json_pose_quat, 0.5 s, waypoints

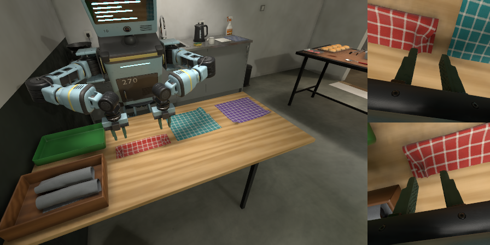R 478 -165 111, -6 0 -100, 1 100 0, 36. L 474 70 108, -7 0 -100, 0 100 0, 36. Base. Camera 1232 -75 681, -77 26 -59, 34 94 -4
{"right": {"position": [0.478, -0.165, 0.111], "rotation": [0.028, -0.004, -1.000, 0.002], "gripper": 0.036}, "left": {"position": [0.474, 0.070, 0.108], "rotation": [0.034, 0.001, -0.999, 0.000], "gripper": 0.036}, "base": [0.000, 0.000, 0.000]}

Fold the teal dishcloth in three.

{"right": {"position": [0.566, -0.120, 0.081], "rotation": [0.024, 0.001, -1.000, -0.002]}, "left": {"position": [0.563, 0.118, 0.078], "rotation": [0.031, 0.001, -1.000, 0.001]}}
